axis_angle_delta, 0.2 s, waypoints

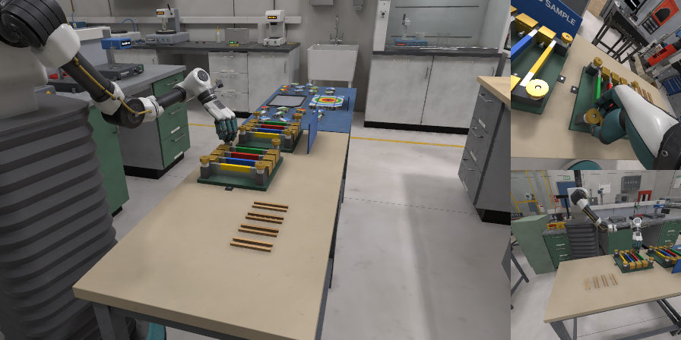R 528 -308 931, 0 0 -100, -2 -100 0, 23, tips 7 29 123, 19 70 126, 4 64 123, -13 64 121, -27 66 109. Base. Camera -470 -1043 1381, 77 47 -43, 52 -86 -1

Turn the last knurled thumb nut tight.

position: 0.2 0.0 0.0; rotation: 0.00 0.00 1.00 21.2; gripper: 3.6; thumb: 0.7 -0.8 0.1; index: 0.1 0.4 0.0; middle: 0.0 0.8 0.2; ring: 0.0 0.8 0.0; little: 0.0 0.7 0.0
base: 0.0 0.0 0.0
